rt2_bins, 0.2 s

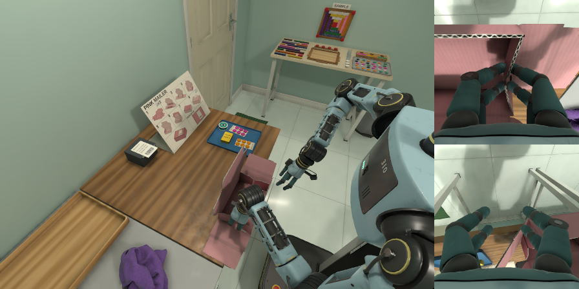R 299 -181 801, 32 15 -94, 1 99 17, 52, tips 18 -34 131, 19 34 131, -19 34 131, -19 -34 131. L 426 95 802, 15 -1 -99, 3 100 0, 0, tips 18 6 130, 19 -7 128, -19 -7 129, -19 7 129. Base. Camera 343 461 1636, 29 -62 -72, -90 -43 0

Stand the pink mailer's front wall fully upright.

0 133 102 131 150 145 133 136 128 128 128 128 128 128 128 128 128 128 128 128 128 128 128 128 128 128 255 128 128 128 128 128 128 128 128 128 128 128 128 128 128 128
